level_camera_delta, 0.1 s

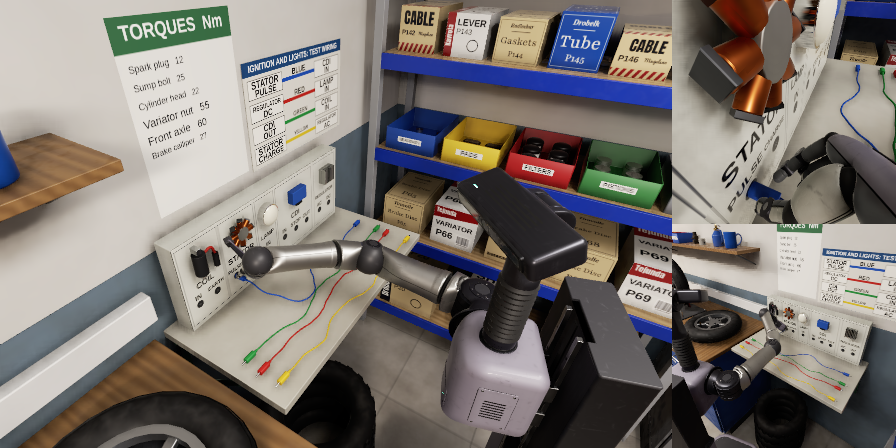R -252 726 825, -66 72 20, 52 26 81, 11, tips 14 23 105, 13 56 106, 5 37 54, -8 36 48. Base. Camera 810, 0 56 83, 100 -1 0

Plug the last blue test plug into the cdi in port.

R528477517503492493504t500497500i499502500m500499504r500498505 B500500500
